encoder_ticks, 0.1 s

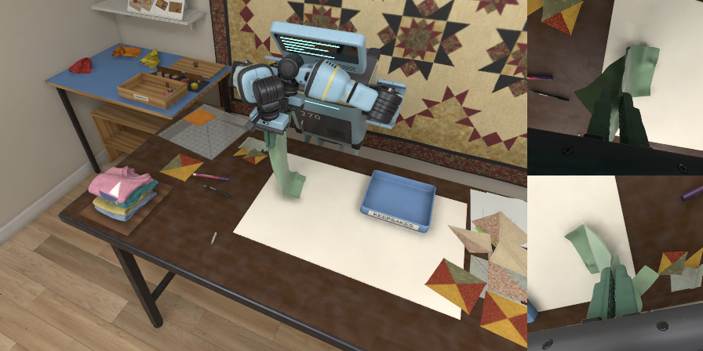R joints 148 1 -92 49 -64 110 50, 561 -26 215, -10 -1 -99, 2 -100 1, 4. L joints 148 7 -79 88 -73 103 -95, 450 -30 216, 17 -1 -99, -2 100 -1, 11. Torso joints 346. Base. Camera 1364 378 900, -65 -35 -68, -46 89 -1
3730,2063,1001,2602,1319,3303,2619,4,3736,2130,1145,3046,1217,3214,969,11,346,0,0,2048

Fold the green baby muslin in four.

3718,2074,998,2619,1311,3292,2607,5,3726,2119,1135,3042,1208,3207,984,6,346,0,0,2048
